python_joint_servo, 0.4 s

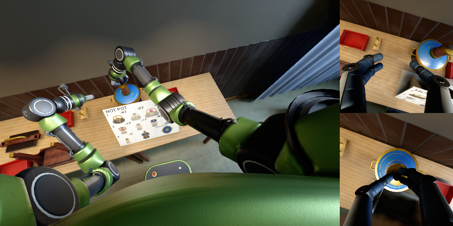R joints -28 46 58 39 -87 85, 679 172 265, 30 13 -94, 49 -87 3, 10, tips 0 -15 145, 12 13 146, -12 13 146. L joints 27 7 127 48 -102 90, 542 352 322, 55 15 -82, 27 -96 1, 58, tips 0 38 146, 12 -37 147, -12 -37 147. Torso joints 722. Base. Camera 95 -12 907, 43 -10 -90, -22 -98 0
right.servo_j([-0.489, 0.804, 1.015, 0.675, -1.518, 1.491])
right.gripper.move(0.010)
right.move_thumb(0.000, -0.015, 0.145)
right.move_index(0.012, 0.013, 0.146)
right.move_middle(-0.012, 0.013, 0.146)
left.servo_j([0.480, 0.121, 2.213, 0.832, -1.788, 1.563])
left.gripper.move(0.058)
left.move_thumb(0.000, 0.038, 0.146)
left.move_index(0.012, -0.037, 0.147)
left.move_middle(-0.012, -0.037, 0.147)
torso.move(0.722)
base.move(0.000, 0.000, 0.000)

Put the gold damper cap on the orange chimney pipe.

right.servo_j([-0.489, 0.804, 1.014, 0.675, -1.517, 1.490])
right.gripper.move(0.026)
right.move_thumb(0.000, -0.021, 0.145)
right.move_index(0.012, 0.022, 0.146)
right.move_middle(-0.012, 0.023, 0.146)
left.servo_j([0.480, 0.121, 2.214, 0.833, -1.789, 1.563])
left.move_thumb(0.000, 0.038, 0.145)
